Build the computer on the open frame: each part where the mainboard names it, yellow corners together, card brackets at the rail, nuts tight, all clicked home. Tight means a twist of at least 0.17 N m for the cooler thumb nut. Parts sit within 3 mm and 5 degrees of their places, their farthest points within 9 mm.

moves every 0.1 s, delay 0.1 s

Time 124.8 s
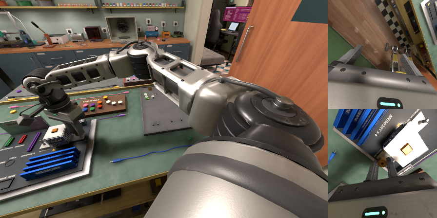C540 R415593325499600500407499536024e486528337 L375532198500600500557500582110e408510143 E445540

R500500500500561500500
R500500500500560500500
R500500500500560500500
R500500500500561500500
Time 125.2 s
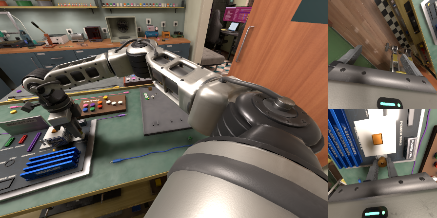C540 R415594325500600501470499595024e485527336 L375533198500600500557500582110e408510143 E445540

R500500500500561500500
R500500500500561500500e498493498
R500500500500560500500
R500500500500560500500
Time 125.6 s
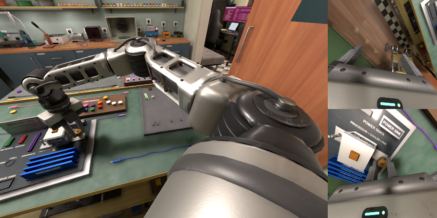C540 R415594325500600501555499583024e485525336 L375533198500600500557500582110e408510143 E445540

R500500500500561500500
R500500500500561500500
R500500500500560500500
R500500500500560500500
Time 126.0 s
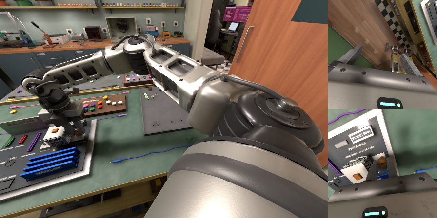C540 R415594325501600500600499509024e485524336 L375533198500600500557500582110e408510143 E445540

R500500500500561500500
R500500500500561500500
R500500500500556500500
R500500500500536500500
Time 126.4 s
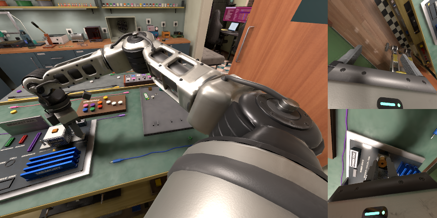C540 R415594325500600500570499428024e484522335 L375533198500600500557500582110e408510143 E445540

hold
R500500500500502500500
hold
R500500500500500500510
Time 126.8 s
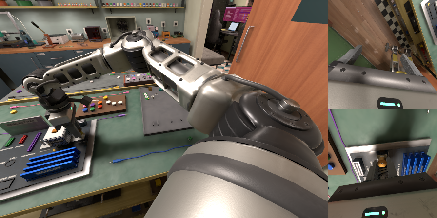C540 R415594325500600500544499410024e484522335 L375533198500600500557500582110e408510143 E445540

R500500500500500500507
hold
hold
R500500500500496500500e499497499
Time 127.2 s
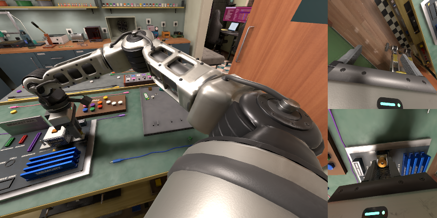C540 R415594325500600500544499410031e484522335 L375533198500600500557500582110e408510143 E445540

R500500500500475500500
R500500500500453500500
R500501500500442500500
R500500500500440500500
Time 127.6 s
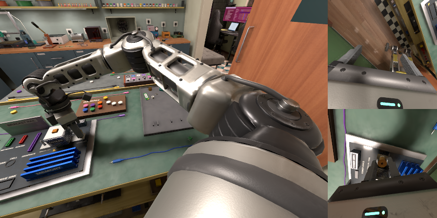C540 R415594325500600500579499439031e484522335 L375533198500600500557500582110e408510143 E445540

R500500500500439500500
R500500500500439500500
R500500500500439500500
R500500500500440500500
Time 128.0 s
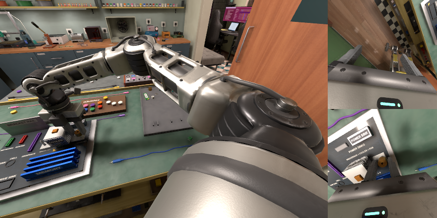C540 R415594325501600500597499524031e485524336 L375533198500600500557500582110e408510143 E445540

R500500500500440500500
R500500500500439500500e502501501
R500500501500439500500
R500500501500439500500
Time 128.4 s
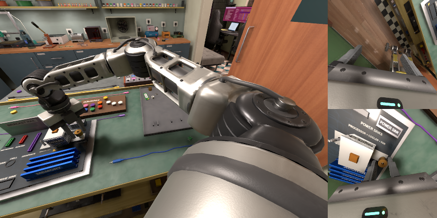C540 R415594325500600501542499591031e485526336 L375533198500600500557500582110e408510143 E445540

R500500500500440500500
R500500499500440500500
R500500500500439500500
R500500500500439500500
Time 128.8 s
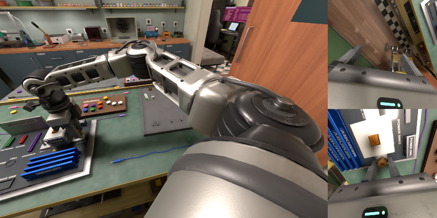C540 R415594325500600501456499590031e485527336 L375533198500600500557500582110e408510143 E445540

R500500500500439500500
R500501500500439500500e500499500
R500500500500440500500
R500500500500440500500
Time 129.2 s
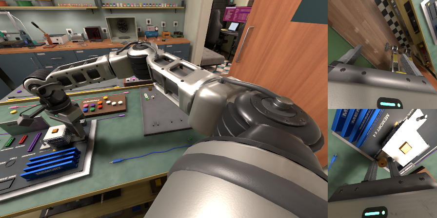C540 R415594325499600500402499522031e486528337 L375533198500600500557500582110e408510143 E445540

R500500500500439499500
R500500500500439499500
R500500499500440500500
R500500500500444500500
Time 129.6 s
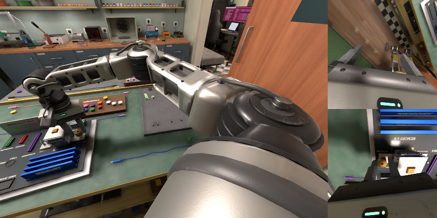C540 R415594325500600500422500438031e486529337 L375533198500600500557500582110e408510143 E445540

R500500500500464500500
R500500500500486500485
R500500500
hold
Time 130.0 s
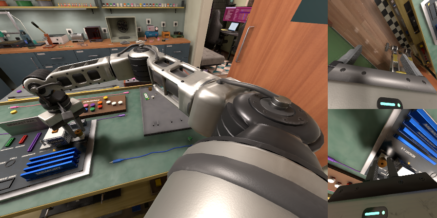C540 R415594325500600500455500411024e486530337 L375533198500600500557500582110e408510143 E445540

hold
R500500500500504500500
R500500500500523500500
R500500500500544500490
R500500500500554500500e501497500
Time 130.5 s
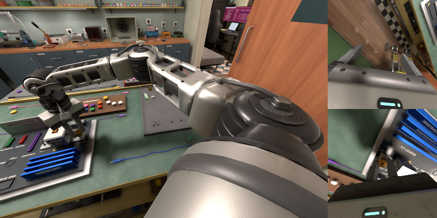C540 R415594325500600500443500418023e486530337 L375533198500600500557500582110e408510143 E445540

R500500500500556500500
R500500500500556500500
R500500500500556500500
R500500500500556500500e499494499
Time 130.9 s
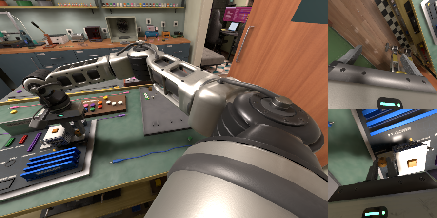C540 R415594325500600500401500484023e486529337 L375533198500600500557500582110e408510143 E445540

R500500500500556500500
R500500500500556500500
R500500500500556500500
R500500500500556500500
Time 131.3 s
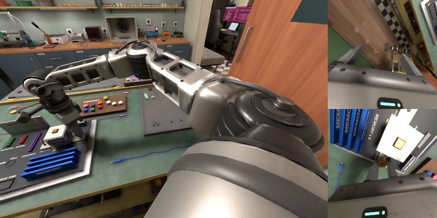C540 R415594325500600500422500562023e485528337 L375533198500600500557500582110e408510143 E445540

R500500500500556500500
R500500500500556500500
R500500500500556500500
R500500500500556500500
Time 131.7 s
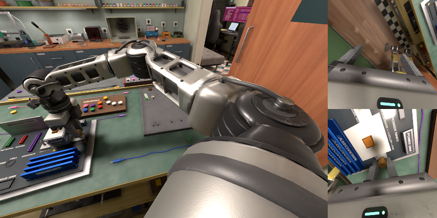C540 R415594325500600500492500600023e485527336 L375533198500600500557500582110e408510143 E445540

R500500500500556500500
R500500500500556500500e497494498
R500500500500556500500
R500500500500556500500
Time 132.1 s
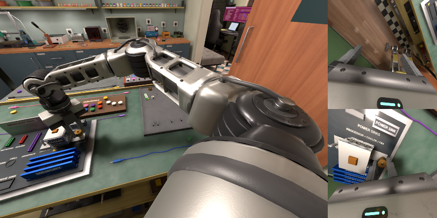C540 R415594325500600500568500573023e485526336 L375533198500600500557500582110e408510143 E445540

R500500500500556500500
R500500500500556500500
R500500500500556500500
R500500500500556499500
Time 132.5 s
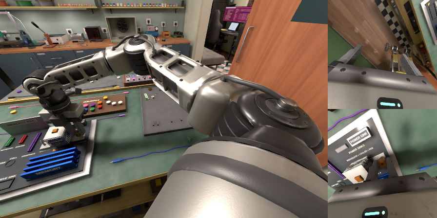C540 R415594325500600500600500500023e485524336 L375533198500600500557500582110e408510143 E445540

R500500500500556500500
R500500500500556500500
R500500500500552500500e499493498
R500500500500533500500
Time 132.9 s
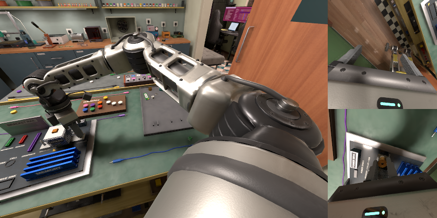C540 R415594325500600500568500427023e485523335 L375533198500600500557500582110e408510143 E445540

hold
R500500500500502500500
hold
hold
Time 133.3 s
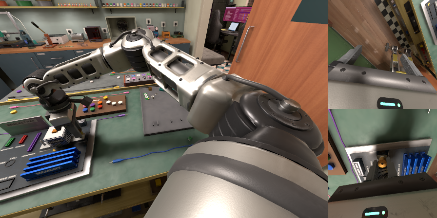C540 R415594325500600500544500410023e484521335 L375533198500600500557500582110e408510143 E445540

R500500500500500500510
R500500500500500500507
hold
hold
R500500500500496500500
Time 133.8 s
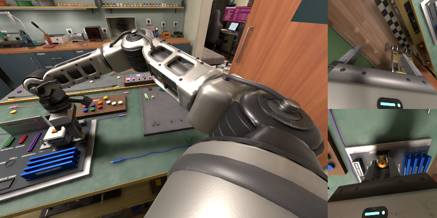C540 R415594325500600500543500410030e484521335 L375533198500600500557500582110e408510143 E445540

R500500500500475500500
R500500500500453500500
R500500500500442500500
R500500500500440499500
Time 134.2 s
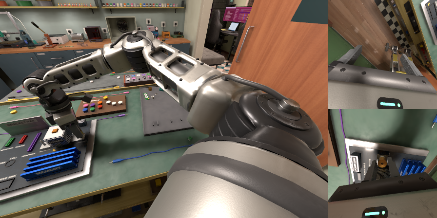C540 R415594325500600500572500431030e485522335 L375533198500600500557500582110e408510143 E445540

R500500500500439500500
R500500500500439500500
R500500500500439500500
R500500500500440500500
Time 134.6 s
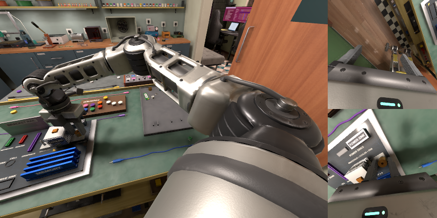C540 R415594325500600500599500512030e485525336 L375533198500600500557500582110e408510143 E445540

R500500501500440500500
R500500501500439500500e500499500
R500500500500439500500
R500500499500439500500
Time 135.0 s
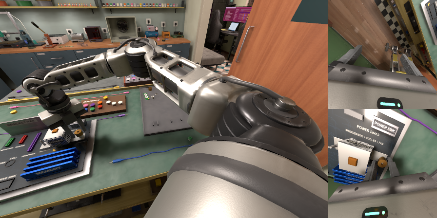C540 R415594325500600500553499585030e485526336 L375533198500600500557500582110e408510143 E445540

R500500500500440500500
R500500500500440500500
R500500500500439500500
R500501500500439500500
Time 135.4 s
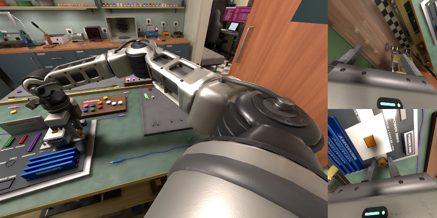C540 R415594325500600501467499594030e485527336 L375533198500600500557500582110e408510143 E445540

R500500500499439500500
R500500500500440500500
R500500500500440500500
R500500500500439500500
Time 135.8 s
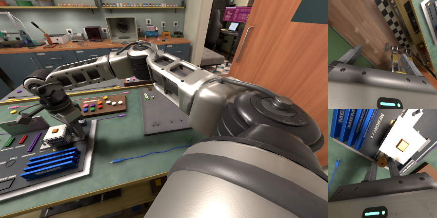C540 R415594325499600500406499534030e486529337 L375533198500600500557500582110e408510143 E445540

R500500500500439500500
R500500500500439500500e498498499
R500500500500440500500
R500500500500444500500
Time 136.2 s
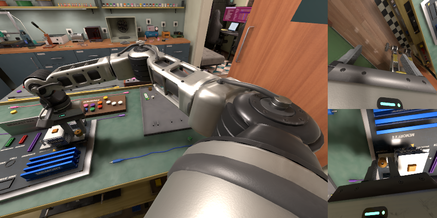C540 R415594325500600500415500447030e486529337 L375533198500600500557500582110e408510143 E445540

R500500500500464500500
R500500500500486500486
hold
hold
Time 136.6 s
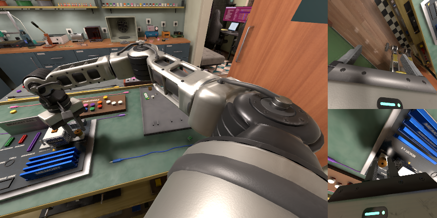C540 R415594325500600500455499411023e486529337 L375532198500600500557500582110e408510143 E445540

hold
R500500500500505500500
R500500500500525500490
R500500500500547500500
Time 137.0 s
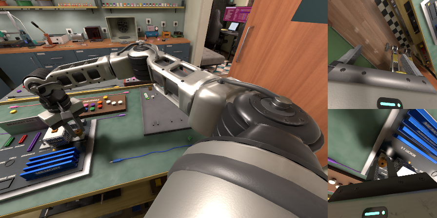C540 R415594325500600499449499414023e486529337 L375532198500600500557500582110e408510143 E445540

R500500500500558500500
R500500500500560500500
R500500500500561500500
R500500500500561500500
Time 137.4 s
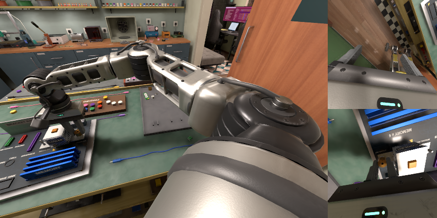C540 R415594325499600500402499481023e486529337 L375532198500600500557500582110e408510143 E445540

R500500500500561500500e498496499
R500500500500561500500
R500500500500560500500
R500500500500560500500
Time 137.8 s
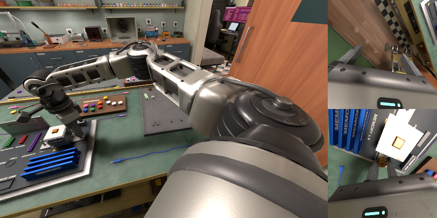C540 R415595325499600500424499565023e486528337 L375533198500600500557500582110e408510143 E445540

R500500500500561500500e497494498
R500500500500561500500
R500500500500561500500
R500500500500561500500
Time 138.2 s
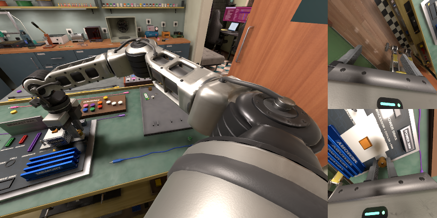C540 R415595325500600501502499600023e485526336 L375533198500600500557500582110e408510143 E445540

R500500500500561500500
R500500500500560500500
R500500500500560500500
R500500500500561500500
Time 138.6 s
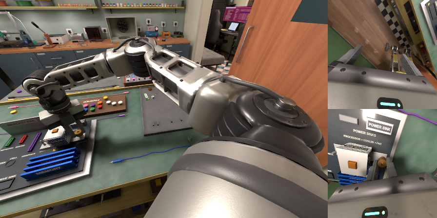C540 R415595325500600500579499561023e485526336 L375533198500600500557500582110e408510143 E445540

R500500500500561500500
R500500500500561500500e498493498
R500500500500561500500
R500500500500560500500
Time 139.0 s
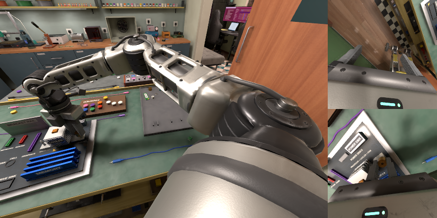C540 R415595325501600500597499476023e484524335 L375533198500600500557500582110e408510143 E445540

R500500500500560500500
R500500500500557500500
R500500500500536500500
R500500500500513500500
